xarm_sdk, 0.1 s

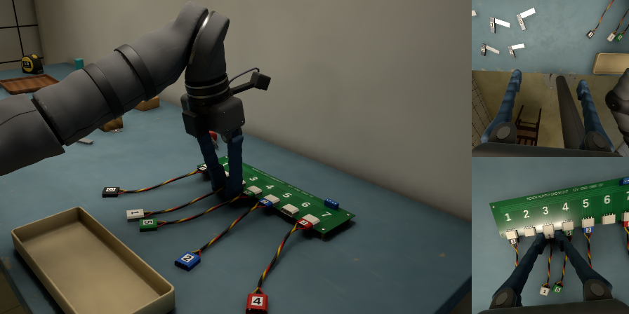R 653 -316 23, 19 -6 -98, -27 -96 0, 19. L 490 46 253, 0 0 -100, -38 -92 0, 124. Camera 121 -682 359, 77 50 -40, 55 -84 0
right.set_servo_cartesian([652.8, -316.0, 22.6, 179.9, -11.5, -15.5])
right.set_gripper_position(133)
left.set_servo_cartesian([489.7, 46.2, 253.3, 180.0, 0.0, -22.5])
left.set_gripper_position(850)

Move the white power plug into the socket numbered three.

right.set_servo_cartesian([651.9, -315.6, 22.6, 180.0, -11.5, -15.7])
right.set_gripper_position(236)
left.set_servo_cartesian([489.6, 46.1, 253.3, 180.0, -0.1, -22.5])
